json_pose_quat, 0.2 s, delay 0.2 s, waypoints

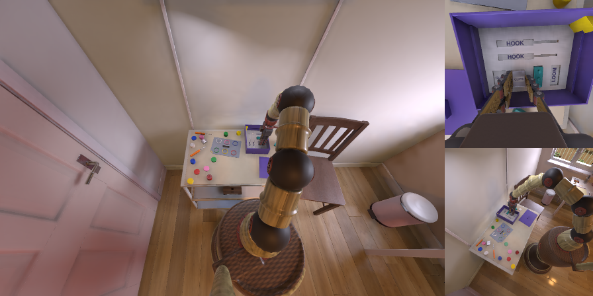R 556 -378 49, 4 2 -100, 91 -41 3, 31. Base. Camera 45 158 951, 52 -22 -83, -38 -92 0
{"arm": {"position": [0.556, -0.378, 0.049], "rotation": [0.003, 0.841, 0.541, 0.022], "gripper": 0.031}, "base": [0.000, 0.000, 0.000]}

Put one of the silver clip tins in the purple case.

{"arm": {"position": [0.554, -0.378, 0.045], "rotation": [0.007, 0.841, 0.540, 0.030], "gripper": 0.027}}
